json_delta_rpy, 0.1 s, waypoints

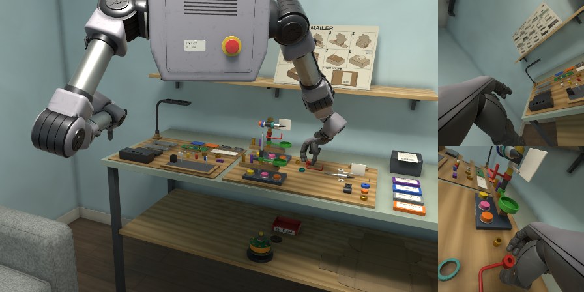R 523 -510 809, -4 9 -99, 94 34 0, 36, tips 15 21 124, 23 73 125, 5 72 125, -11 40 66, -27 37 59. L 339 310 1030, 50 0 -86, -86 0 -50, 96, tips 15 12 123, 26 -105 124, 5 -106 125, -16 -106 122, -40 -102 103. Base. Camera -1011 89 1377, 95 -12 -30, -12 -99 2

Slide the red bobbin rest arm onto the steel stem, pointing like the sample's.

{"right": {"position": {"x": -0.2, "y": 0.3, "z": 0.5}, "grip": 0.22, "thumb": {"thumb_x": 0.1, "thumb_y": 7.9, "thumb_z": 0.0}, "index": {"index_x": -0.4, "index_y": -9.0, "index_z": 0.0}, "middle": {"middle_x": 0.0, "middle_y": -9.1, "middle_z": 0.0}, "ring": {"ring_x": -0.2, "ring_y": 0.4, "ring_z": -0.7}, "little": {"little_x": -0.2, "little_y": -0.1, "little_z": 0.1}}, "left": {"position": {"x": 0.2, "y": 0.3, "z": 0.5}, "rotation": {"roll": 0.4, "pitch": -0.1, "yaw": -0.2}, "thumb": {"thumb_x": -0.1, "thumb_y": -0.1, "thumb_z": 0.0}, "middle": {"middle_x": 0.0, "middle_y": 0.1, "middle_z": 0.0}, "little": {"little_x": 0.0, "little_y": 0.1, "little_z": 0.0}}, "base": {"forward": 0.2, "left": 0.1, "turn_left": 0.0}}
